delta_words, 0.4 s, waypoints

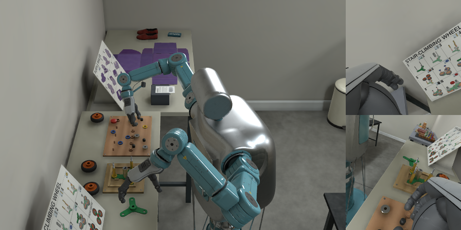R -166 1329 1820, 37 93 -3, -15 3 -99, 20, tips 17 22 107, 17 71 107, 6 43 74. L -95 1015 1016, 0 100 0, 96 0 29, 96, tips 15 12 123, 21 -106 124, 4 -106 125. Base. Camera 1437, 0 58 82, 100 0 0

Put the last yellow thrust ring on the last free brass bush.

R right 14 down 76 away 106 tipnear 2 ccw 8 tipright 3 open 1t500499500i501500500m500500500 L right 0 B500500500
